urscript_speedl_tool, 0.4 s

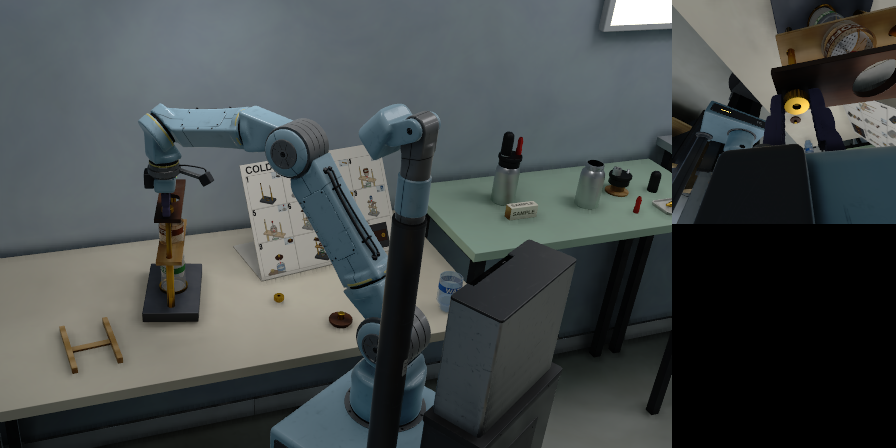R -317 864 1577, 1 100 0, -12 0 99, 25. Base. Camera 1159, 3 49 87, 100 -6 0

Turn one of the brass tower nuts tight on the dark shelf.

speedl(in_tool([0.023, 0.010, 0.000, 0.00, 0.01, 2.03]), a=5)
rq_move(255)
set_base([0.000, 0.000, 0.000])
